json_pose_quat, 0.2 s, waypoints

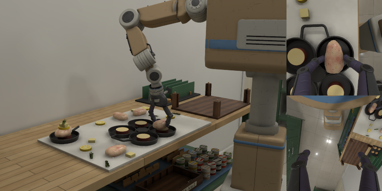R 282 29 536, 0 0 -100, 0 100 0, 126, tips 0 -74 146, 0 74 147. L -12 423 63, 24 -7 -97, -26 -96 0, 45, tips 0 31 146, 0 -31 146. Base. Camera -1359 -126 544, 88 42 -24, 43 -90 0
{"right": {"position": [0.282, 0.029, 0.536], "rotation": [0.001, 0.001, -1.000, 0.001], "gripper": 0.126, "thumb": [0.000, -0.074, 0.146], "index": [0.000, 0.074, 0.147]}, "left": {"position": [-0.012, 0.423, 0.063], "rotation": [0.017, 0.984, -0.131, 0.122], "gripper": 0.045, "thumb": [0.000, 0.031, 0.146], "index": [0.000, -0.031, 0.146]}, "base": [0.000, 0.000, 0.000]}

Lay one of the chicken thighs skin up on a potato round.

{"right": {"rotation": [0.000, 0.001, -1.000, 0.001]}, "left": {"position": [-0.013, 0.423, 0.054], "rotation": [0.015, 0.985, -0.127, 0.120], "gripper": 0.030, "thumb": [0.000, 0.025, 0.145], "index": [0.000, -0.023, 0.145]}}
